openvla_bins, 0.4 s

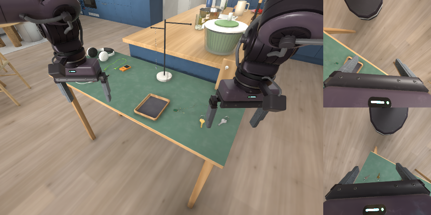R 185 39 403, 0 73 69, -100 1 -1, 110. L -228 -32 480, 0 73 69, -100 1 -1, 110. Base. Camera 543, 0 -73 -69

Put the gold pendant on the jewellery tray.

128 128 126 128 128 128 255 128 128 127 128 128 128 255 135 128 123
